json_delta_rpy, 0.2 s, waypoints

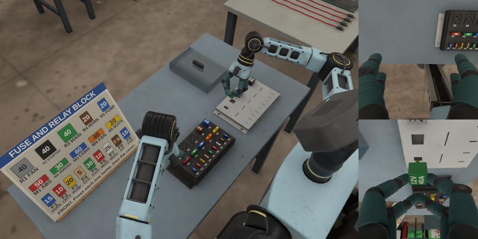R 461 -273 114, 1 46 -89, -100 1 0, 21, tips 18 -19 130, 19 19 131, -19 5 126, -19 -5 126. L 379 201 254, 0 0 -100, 0 -100 0, 112, tips 19 66 131, 19 -66 131, -19 -66 131, -19 66 131. Base. Camera 96 441 1026, 39 -42 -82, -75 -66 -2

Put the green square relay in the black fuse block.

{"right": {"position": {"x": 0.0, "y": 57.7, "z": 24.2}, "rotation": {"roll": 0.1, "pitch": 0.1, "yaw": 0.1}, "grip": 0.06, "thumb": {"thumb_x": 0.1, "thumb_y": 23.6, "thumb_z": -10.8}, "index": {"index_x": 0.0, "index_y": -35.0, "index_z": -20.0}, "middle": {"middle_x": 0.0, "middle_y": -20.9, "middle_z": -13.2}, "ring": {"ring_x": 0.0, "ring_y": 21.1, "ring_z": -13.2}}, "left": {"position": {"x": 0.1, "y": 0.3, "z": -0.1}, "rotation": {"roll": -0.1, "pitch": 0.0, "yaw": 0.0}}, "base": {"forward": 0.0, "left": 0.1, "turn_left": 0.0}}
